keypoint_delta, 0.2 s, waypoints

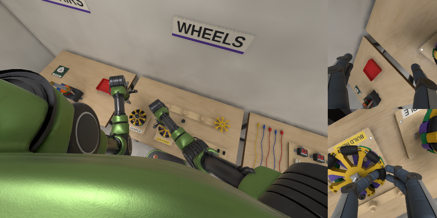R -15 921 289, -11 99 9, -73 -14 67, 12, tips 0 -15 145, 12 14 146, -12 14 146. L -263 817 489, -8 83 55, 12 56 -82, 126, tips 0 75 145, 12 -74 147, -12 -74 147. Base. Camera 1034, 0 92 40, 100 0 0

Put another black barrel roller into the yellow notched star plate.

R500500500506501495496499504t500496500i500504501m500504500 L500500500 B500500500
